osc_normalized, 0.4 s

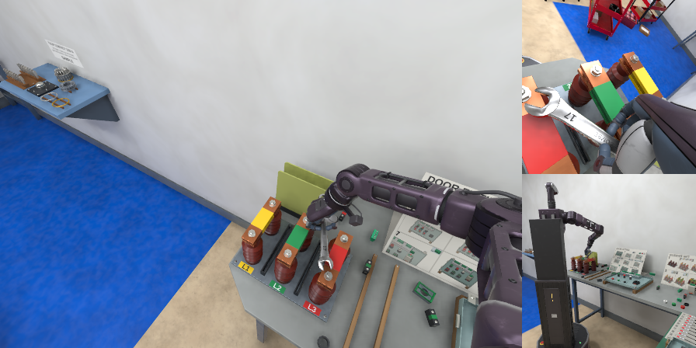R 448 -237 187, -13 -30 -94, 27 91 -33, 5, tips 14 25 92, 16 48 90, 5 38 53, -9 36 48, -17 33 45. Base. Head -9 49. Camera 129 -15 822, 65 -10 -75, -15 -99 0

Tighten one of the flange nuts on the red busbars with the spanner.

[-0.028, 0.005, 0.001, 0.000, 0.000, 0.000, 1.00, 0.000, 0.000, 0.000, 0.000, 0.000, 0.000, 0.000, 0.000, 0.000, 0.000, 0.000, 0.000, 0.000, 0.000, 0.000, 0.000, 0.000, 0.000, 0.000, 0.000]
